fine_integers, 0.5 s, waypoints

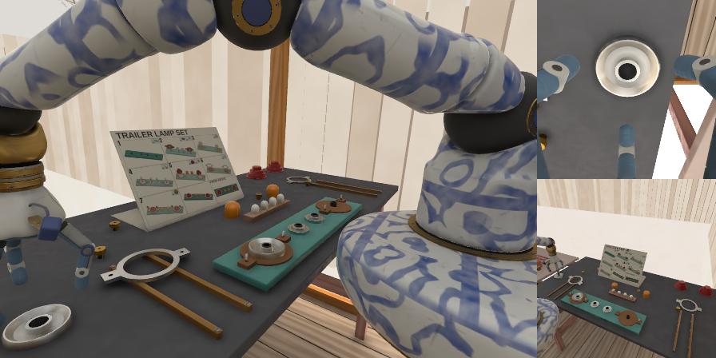R 551 370 65, 0 0 -100, 50 87 0, 92, tips 0 -54 146, 47 27 146, -47 27 146. Base. Camera 92 486 319, 53 -81 -23, -83 -56 3
55107,36971,6481,-8123,-30338,-13,9213,0,-5402,14626,4652,2726,14623,-4684,2736,14634,0,0,0

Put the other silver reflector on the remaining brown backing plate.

55302,37091,1379,-8134,-30423,9,9270,0,-5420,14625,4618,2714,14623,-4650,2725,14634,1,2,-1
